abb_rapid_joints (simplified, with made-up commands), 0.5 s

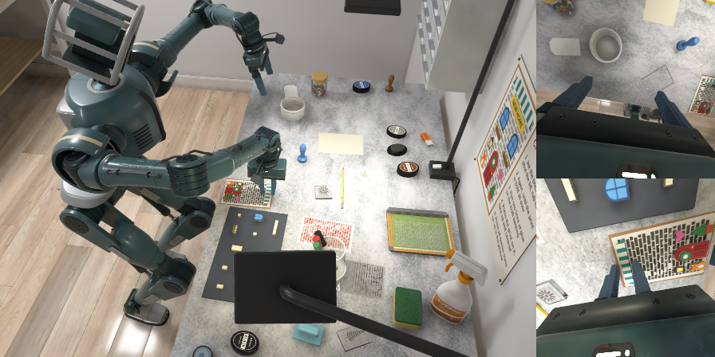R joints 105 13 -115 86 107 -71 -26, 478 -29 24, 0 -1 -100, -100 -4 0, 23. L joints 110 72 -88 119 -86 95 47, 414 312 183, 27 0 -96, 0 -100 0, 110. Torso joints 263. Base. Camera 663 -948 1086, -13 67 -73, 98 18 -2
T_ROB_R: MoveAbsJ [105.0,12.8,-115.3,85.8,107.1,-70.5,-25.9], v10, fine, tool0;
T_ROB_R: g_MoveTo 23.2;
T_ROB_L: MoveAbsJ [110.2,72.1,-87.8,119.2,-85.6,95.1,47.4], v10, fine, tool0;
T_ROB_L: g_MoveTo 110.0;
Set_torso [263.0];
Set_base [0.0,0.0,0.0];

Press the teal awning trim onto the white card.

T_ROB_R: MoveAbsJ [105.2,12.9,-115.1,85.9,107.2,-70.8,-25.9], v10, fine, tool0;
T_ROB_R: g_MoveTo 2.0;
Set_base [0.1,-0.1,0.0];
